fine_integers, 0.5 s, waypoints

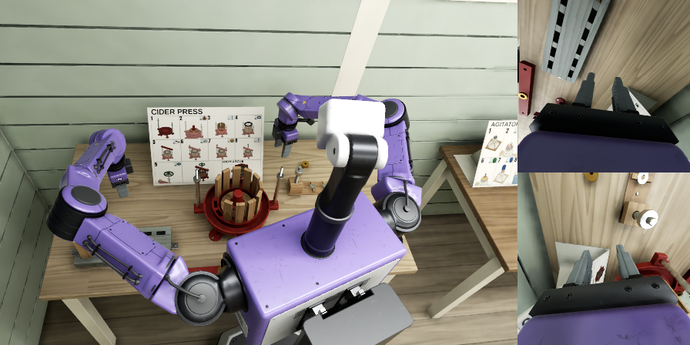R 581 -259 163, 0 0 -100, -100 0 0, 45. L 591 318 193, 0 0 -100, 100 -1 0, 34. Base. Camera -198 320 1198, 53 -34 -78, -43 -90 9
58052,-25893,16349,22185,-22216,32,4548,59112,31828,19273,22341,22047,-25,3382,0,0,0

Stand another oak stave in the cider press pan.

58043,-25890,16338,22182,-22213,40,4548,56353,45055,15702,25352,18591,-29,3382,0,-3,2
